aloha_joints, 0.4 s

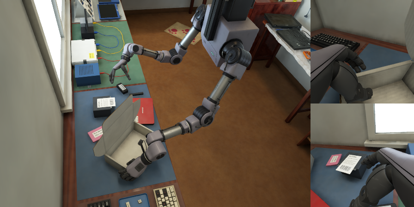R joints 22 0 92 38 -75 15, 598 -118 905, -6 69 -72, 100 7 -2, 96, tips 15 -12 123, 26 105 124, 5 106 125, -16 106 122, -40 102 103. L joints 29 23 58 25 -40 42, 667 474 828, 40 -41 -82, -71 -70 0, 45, tips 15 -17 124, 23 -77 126, 5 -77 125, -13 -77 122, -35 -78 109. Torso joints 461. Base. Camera 729 1036 1989, -21 -63 -75, -97 24 7
[0.498, 0.395, 1.019, 0.432, -0.696, 0.740, 0.47, 0.015, -0.017, 0.124, 0.023, -0.077, 0.126, 0.005, -0.077, 0.125, -0.013, -0.077, 0.122, -0.035, -0.078, 0.109, 0.382, -0.004, 1.606, 0.658, -1.303, 0.255, 1.00, 0.015, -0.012, 0.123, 0.026, 0.105, 0.124, 0.005, 0.106, 0.125, -0.016, 0.106, 0.122, -0.040, 0.102, 0.103, 0.461, 0.000, 0.000, 0.000]

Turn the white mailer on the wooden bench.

[0.499, 0.395, 1.019, 0.431, -0.697, 0.741, 0.36, 0.015, -0.022, 0.124, 0.022, -0.069, 0.126, 0.005, -0.071, 0.125, -0.013, -0.071, 0.122, -0.033, -0.071, 0.109, 0.382, -0.005, 1.606, 0.658, -1.303, 0.254, 1.00, 0.015, -0.012, 0.123, 0.026, 0.105, 0.124, 0.005, 0.106, 0.125, -0.016, 0.106, 0.122, -0.040, 0.102, 0.103, 0.461, 0.000, 0.000, 0.000]
